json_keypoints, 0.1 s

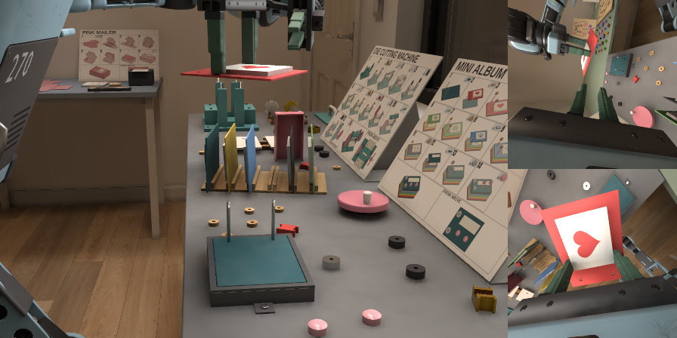R 408 -34 279, 1 0 -100, -59 -80 -1, 73. L 532 166 309, -30 -90 -30, 6 30 -95, 22. Base. Camera 351 -842 348, 10 96 -27, 99 -11 0
{"right": {"points": [406.9, -34.2, 399.4, 435.9, 3.1, 279.7, 380.7, -71.5, 279.1]}, "left": {"points": [568.2, 274.9, 344.9, 533.6, 172.5, 288.7, 530.9, 160.1, 328.5]}, "base": [0.0, 0.0, 0.000]}

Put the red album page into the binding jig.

{"right": {"points": [411.6, -55.7, 373.9, 442.3, -26.5, 254.2, 383.7, -85.1, 253.5]}, "left": {"points": [574.6, 324.2, 370.7, 550.4, 233.6, 293.1, 546.9, 213.1, 329.3]}, "base": [0.0, 0.2, 0.000]}
